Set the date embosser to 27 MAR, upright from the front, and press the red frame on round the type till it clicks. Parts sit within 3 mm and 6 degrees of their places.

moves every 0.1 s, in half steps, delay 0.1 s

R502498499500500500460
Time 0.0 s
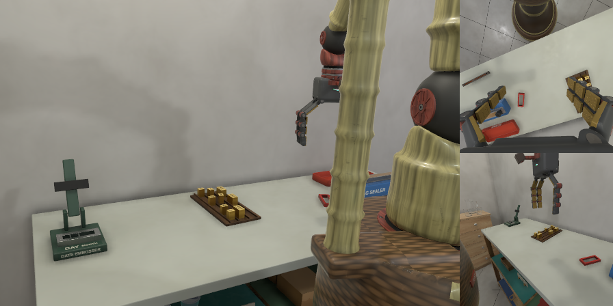C515 R566558506500600500401500485132e578418430

R498498501500500500460
R491502504500500500460
R478508510500498500500
R462516517500496500460
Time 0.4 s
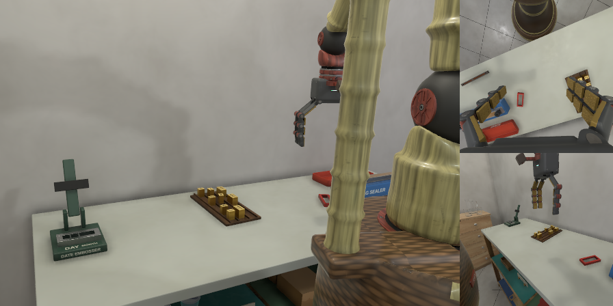C515 R564560507500600500401500485125e577419432

R444524527500492500460
R428530536500488500460
R419536540501486502466
R414538542501486502500
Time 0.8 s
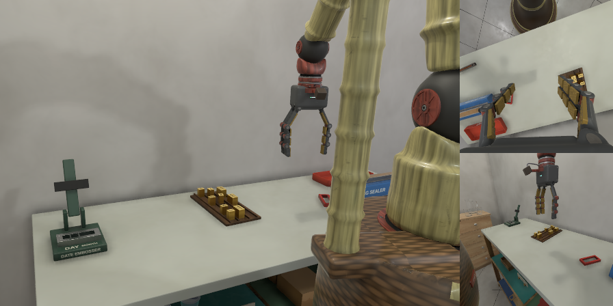C515 R546568516501600500403501476086e569425443

R412538543501486502500
R412538543501484502500
R412538543502484504500
R412538543502484504500
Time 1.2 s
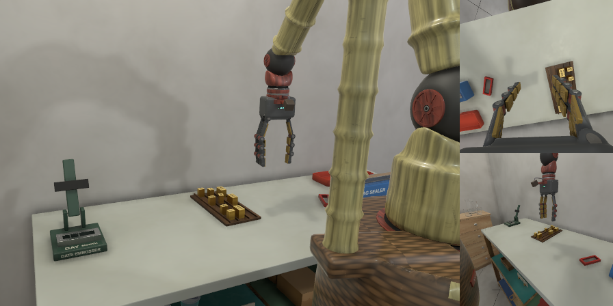C515 R529576525501600499406501466075e558435454

R414538542501484502500
R414538542503486501500
R419534540503488503500
R432528534502490504500
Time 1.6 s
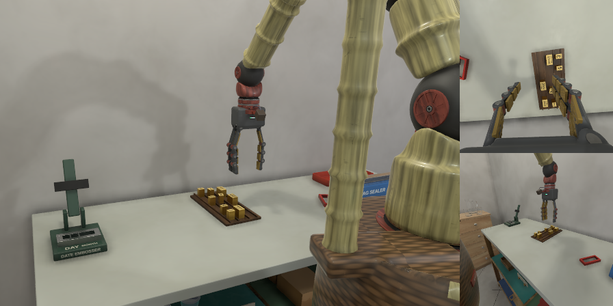C515 R509585535501600499410501456075e546447463

R450520526501494502500
R464512518
R480506509
R493500503
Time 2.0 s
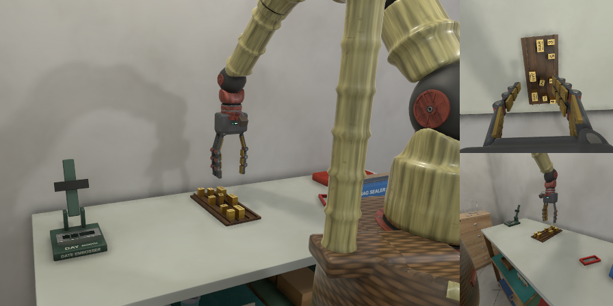C515 R500589539501600499411500454075e541454467

hold
hold
hold
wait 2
R503494497
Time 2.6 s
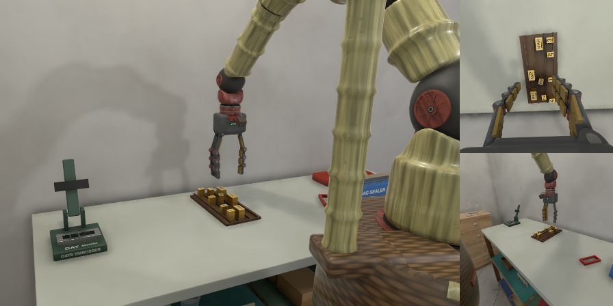C515 R500589539500600500411500454075e541454467

hold
hold
R504496498
hold
hold
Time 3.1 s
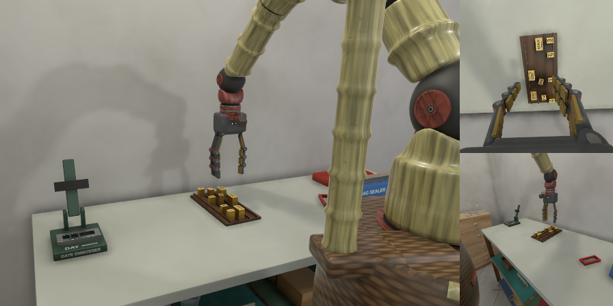C515 R500589539500600500411500454075e541454467

R505496491501502502467
R509496485501508502500
R509494481500518500500
R510494478500530500500
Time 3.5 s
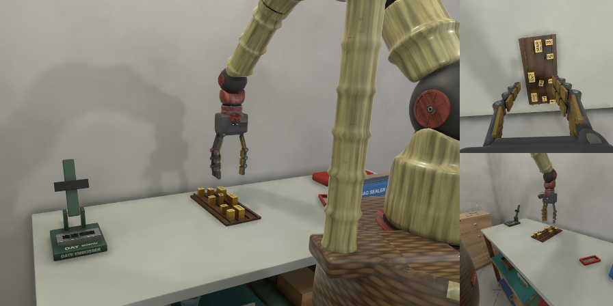C515 R501588537500600500408500460075e542452466

R512498473500542500500
R513498470500552500500
R514496468500560500500
R517498464500564500500
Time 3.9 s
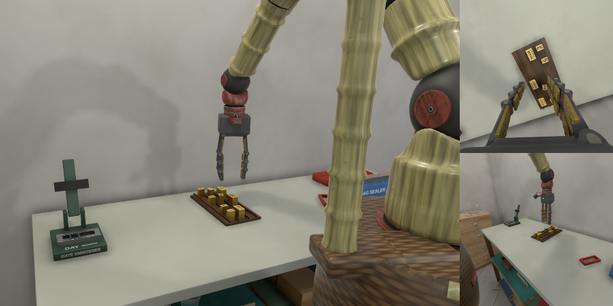C515 R504589530500600500400500504042e543449463

R516500462500564500500
R516502462499564498500
R515508465499566498500
R516512467500566500500
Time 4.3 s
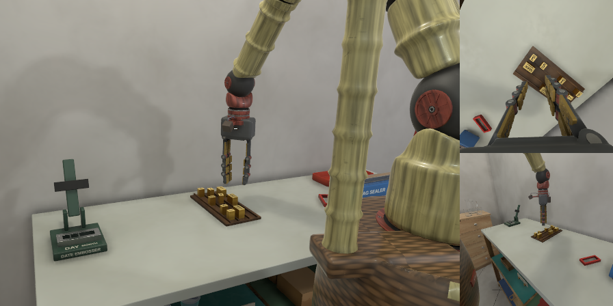C515 R507590523500600500411500546042e544446459

R515516469500564500500
R513520475500560500500
R509522481500552500500
R507522486500542500500
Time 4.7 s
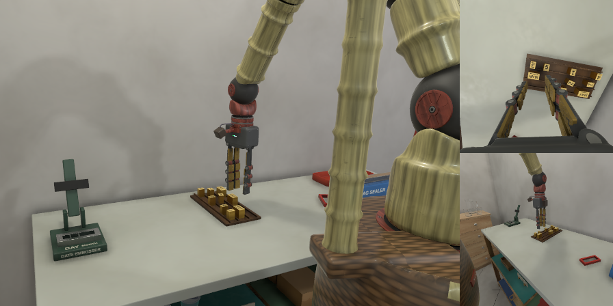C515 R509595518500600500440500580042e544446459

R507524491500524500500
R506524493500510500500
R503514497
hold
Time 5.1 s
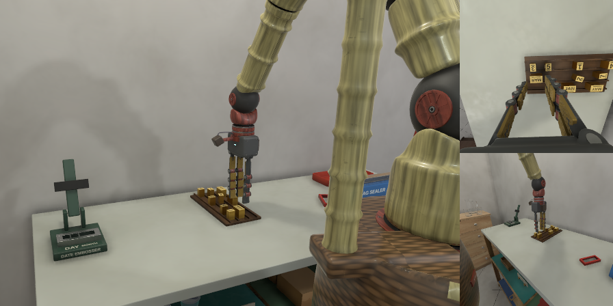C515 R510601517500600500450500587042e543449460

hold
hold
hold
hold
hold
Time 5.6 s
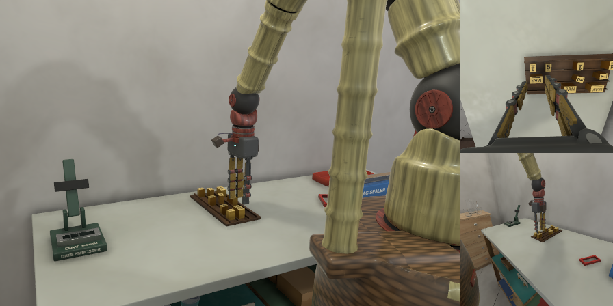C515 R509600517500600500450500586042e543449460

hold
R503506497
R503514497
R503522497
R501524497
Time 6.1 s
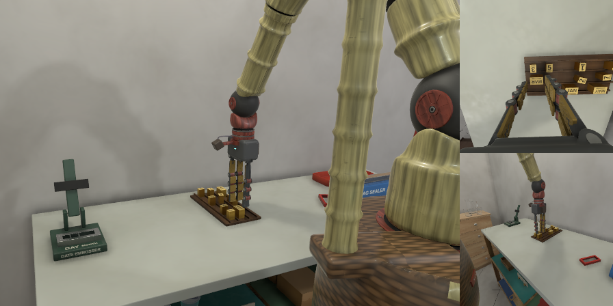C515 R510605517500600500450500586042e542451461

R501522497
R501518497
R504508498
R504500498
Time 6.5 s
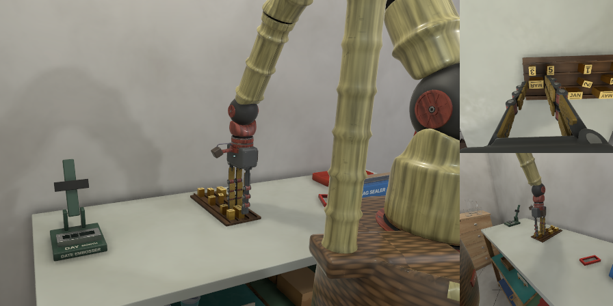C515 R509608517500600500450500586042e541454463

hold
R503496497500500500484
hold
hold
hold
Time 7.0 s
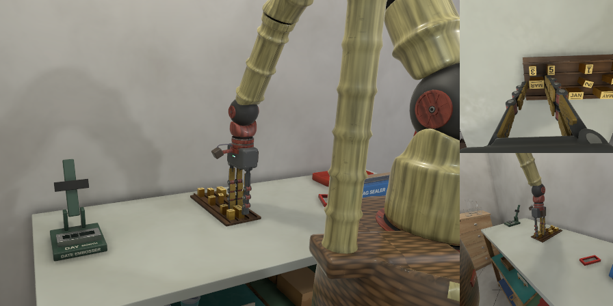C515 R510608516500600500450500586042e541454463

hold
R502496499
hold
hold
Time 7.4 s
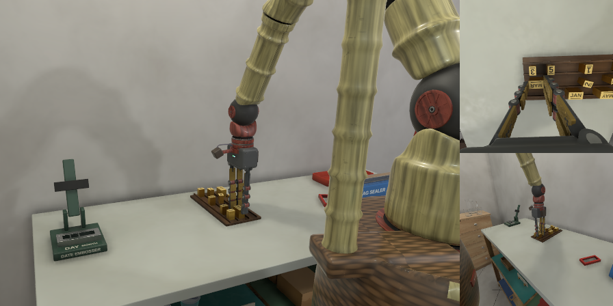C515 R510608517500600500450500586034e541454463

hold
R502496499501500502490
hold
hold
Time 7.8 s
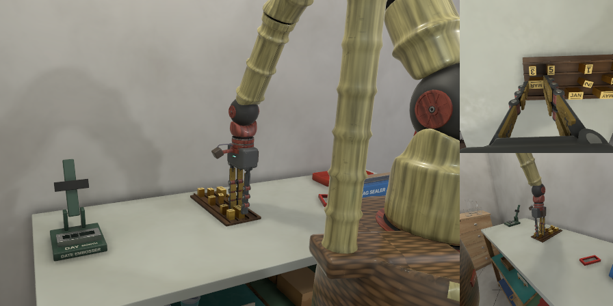C515 R510608517500600500450500586033e541454463

hold
hold
hold
R501488497
R501478497
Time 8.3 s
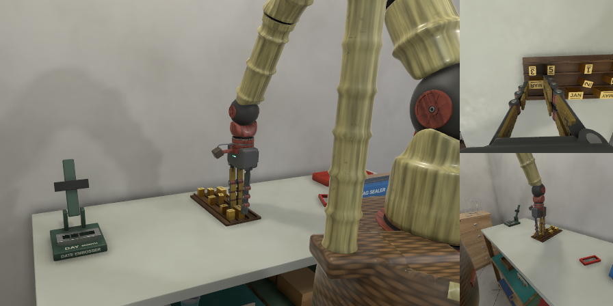C515 R509608517500600500450500586033e541454463

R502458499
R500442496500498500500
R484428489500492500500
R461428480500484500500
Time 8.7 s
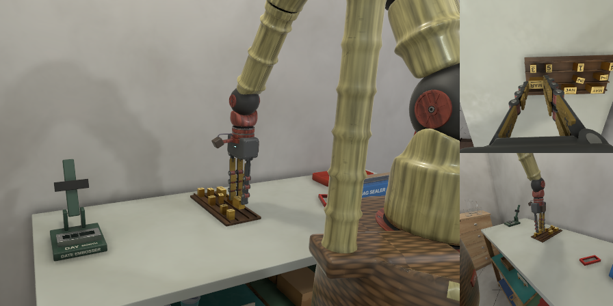C515 R508597516500600500447499585033e543447458

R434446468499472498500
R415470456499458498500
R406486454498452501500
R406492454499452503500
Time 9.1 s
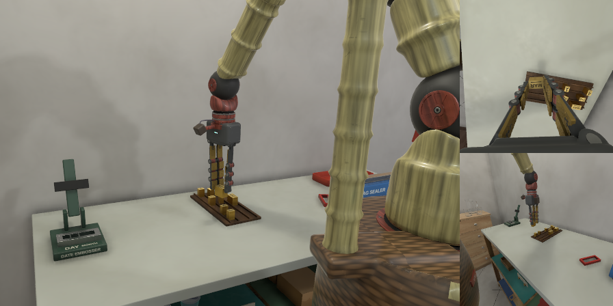C515 R490590507501600500426500567033e536444451

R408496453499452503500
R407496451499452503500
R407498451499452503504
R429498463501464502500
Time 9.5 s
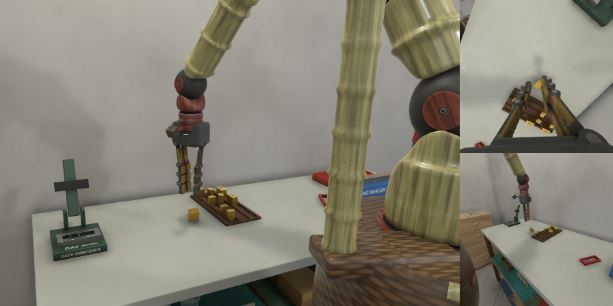C515 R467590496501600500405501532024e525447445

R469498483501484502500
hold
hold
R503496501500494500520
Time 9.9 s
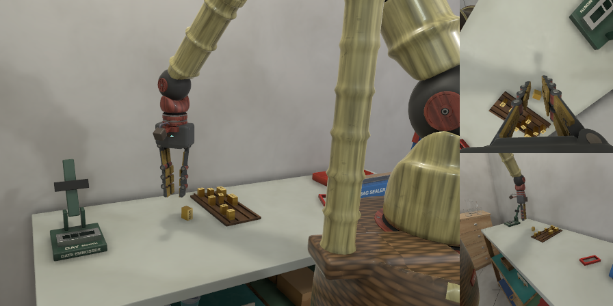C515 R465590495500600500404500528027e523448444

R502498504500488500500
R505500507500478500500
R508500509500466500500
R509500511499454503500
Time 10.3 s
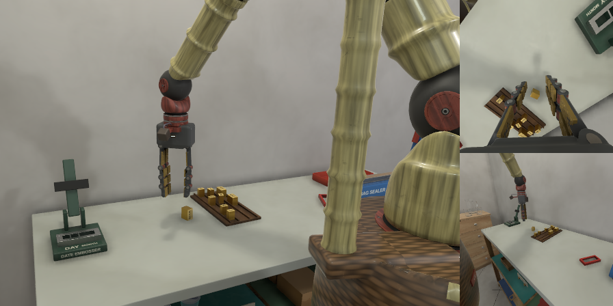C515 R465590497500600500401500512046e523449445

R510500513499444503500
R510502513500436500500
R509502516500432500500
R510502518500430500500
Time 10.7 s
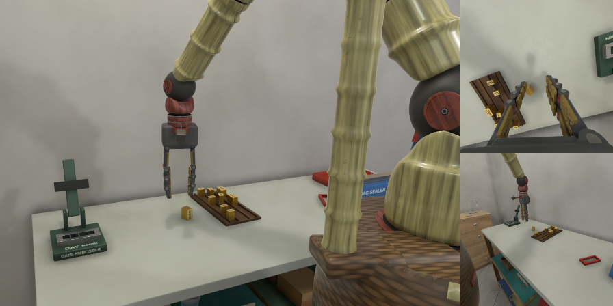C515 R467591500500600500406500466046e523450448

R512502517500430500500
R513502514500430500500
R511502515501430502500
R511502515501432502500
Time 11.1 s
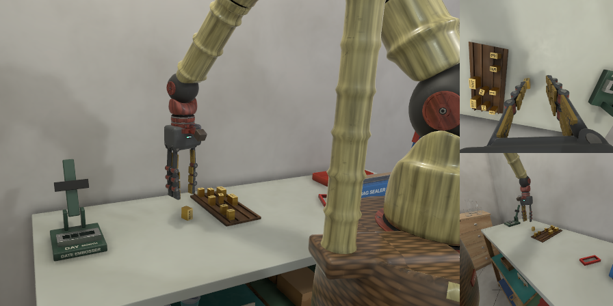C515 R469593504500600500437500423046e524452450

R511502515500434500500
R508500514500442500500
R508500514501454502500
R511504515501470502500
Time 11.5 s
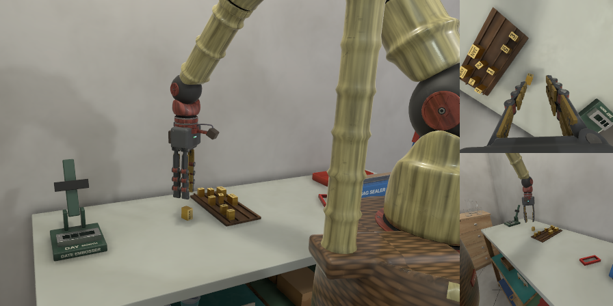C515 R471594508499600500475499403046e525453452

R514504518500486500500
R510502513
R504498505502500499500
hold
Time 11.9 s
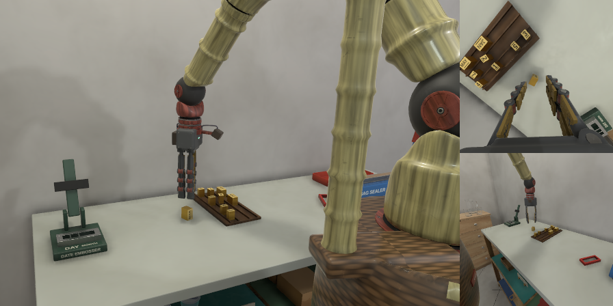C515 R472595511500600500481500402046e525454454

hold
hold
hold
hold
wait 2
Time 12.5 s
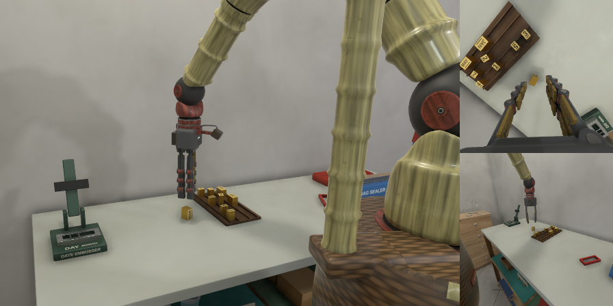C515 R472595511500600500481500402046e525454454

hold
R504498498501504502490
R505500498501508502500
R505500498500516504500
R505500496501524506500
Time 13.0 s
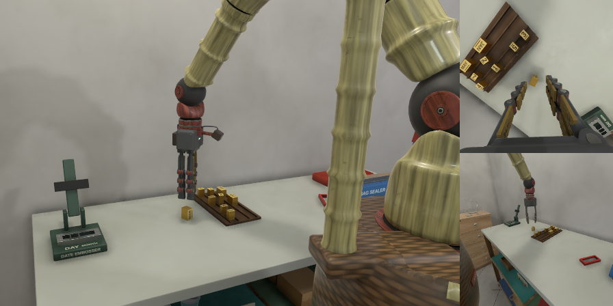C515 R473596511498600500475500403040e526454454

R507504495503532507500
R508506494505538511500
R508506494507544512500
R510506493508548514500
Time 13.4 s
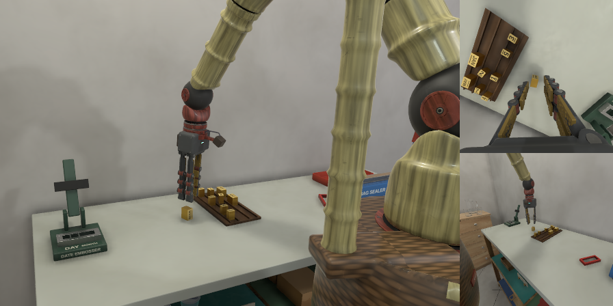C515 R474598510491599506444500417036e528452453

R509506492512544519500
R509506492519538522500
R508506492520524522500
R505504491520508520500
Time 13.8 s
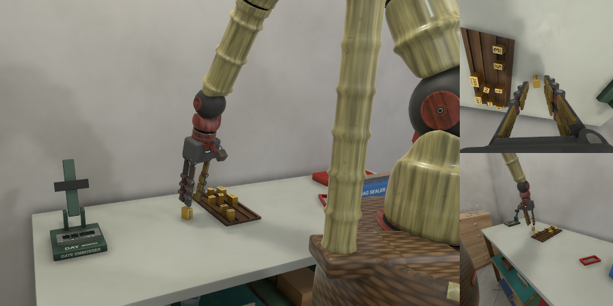C515 R475600509480596521427499432036e531449448

R507502497521500517500
R510504498521500517500
R508508494526496524500
R509510490529490531500
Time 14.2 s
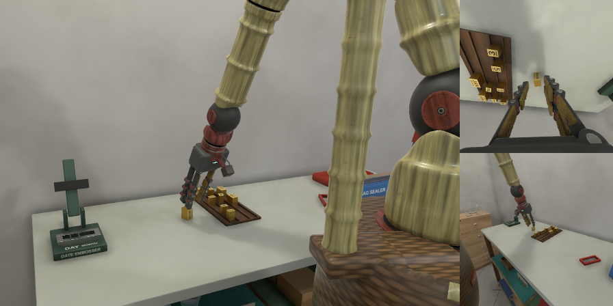C515 R476601508466587536427500432036e534450445

R509510490526486530500
R507510497523488523500
R503510501515492515500
R500510500508496509500
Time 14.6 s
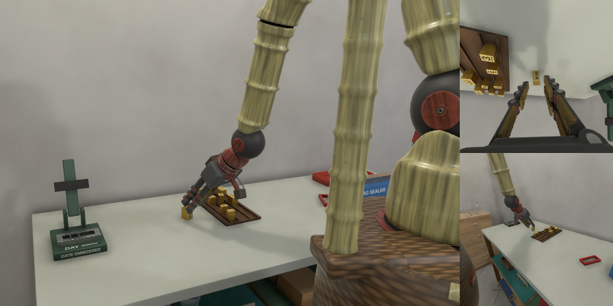C515 R477604507449573546433500426036e536456448

R498506501
R502502499501500502500
R502496499
hold
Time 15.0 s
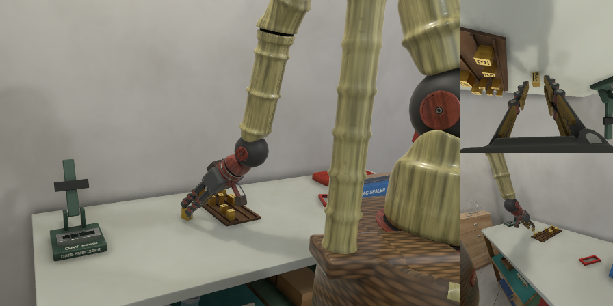C515 R477606508447571547433499425036e535458449

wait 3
R499500503
R496504506500498500500
R492508508
R492510508
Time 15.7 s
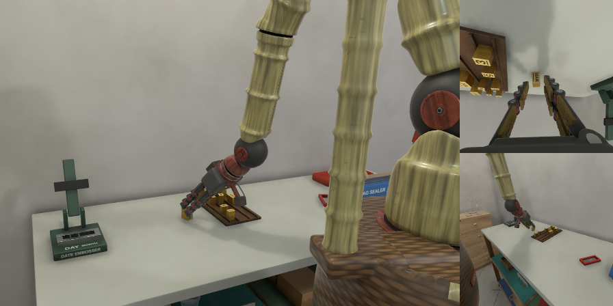C515 R475607509447571546434499425036e535459450

R493508505
R493504505
R497502503
hold
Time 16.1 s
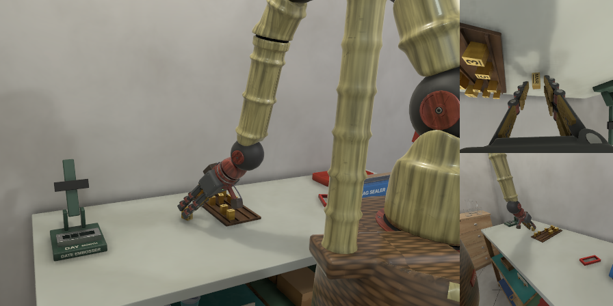C515 R474609510447571546434499425036e533462452

R502498499
R502496499501500502477
hold
hold
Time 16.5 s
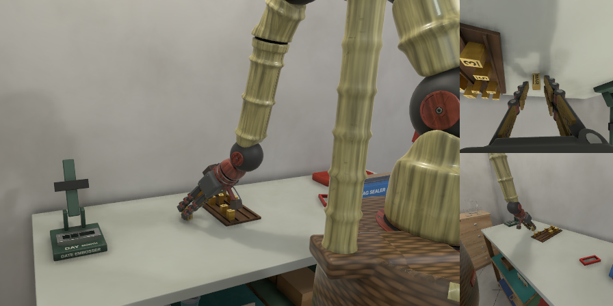C515 R474609511446570546434499425036e533462452

hold
hold
hold
hold
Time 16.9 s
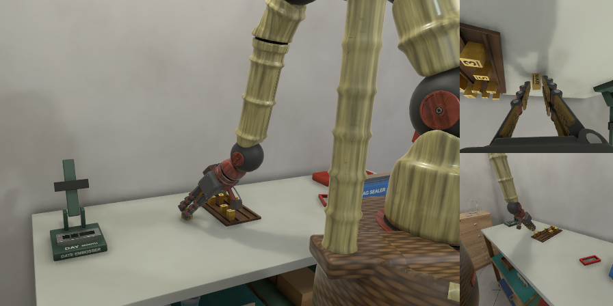C515 R474609511446570546434499425020e533462452

hold
hold
hold
R501498497500500500490
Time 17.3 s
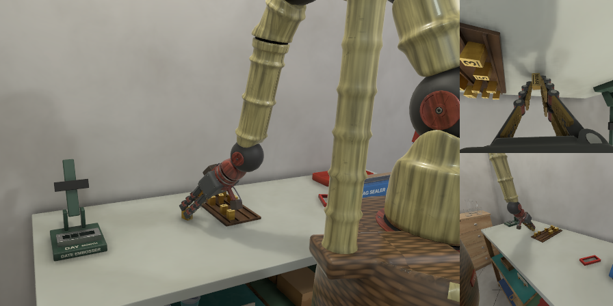C515 R474609511446570546434499425019e533462452

hold
hold
hold
hold
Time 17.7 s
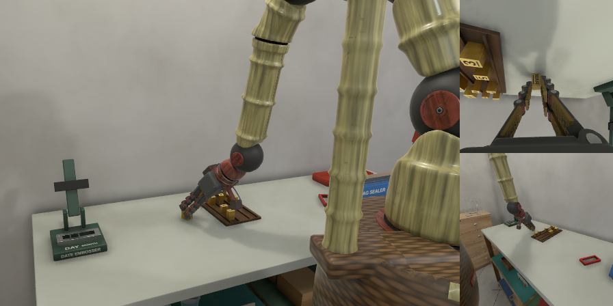C515 R474609511446570547434499425019e533462452

hold
R502488499499500498500
R502482499498500496500
R500478500492504491500
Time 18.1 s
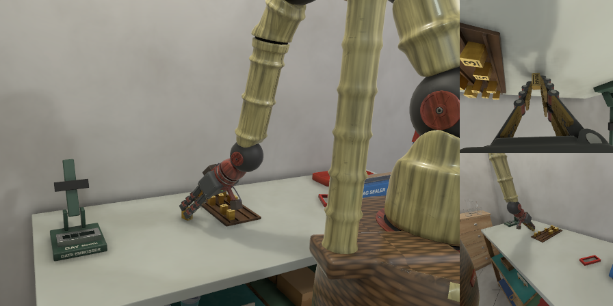C515 R474609511447571546434500425019e534460451

R500482500484508483500
R496480502476514475500
R495480504471516469500
R495480504471510469500
